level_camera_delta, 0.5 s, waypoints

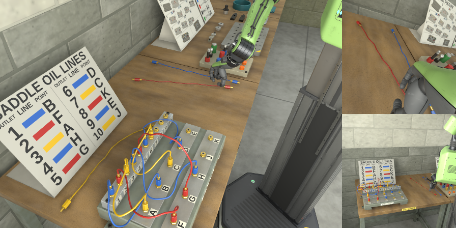R 219 668 981, -5 99 -16, -43 12 89, 14, tips 17 26 106, 17 67 108, 7 44 74, -10 40 66. Base. Camera 706, 2 65 76, 100 -3 0

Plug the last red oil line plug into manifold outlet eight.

R589507525515562495500t500500500i500500500m500499500r500500499 B500500500
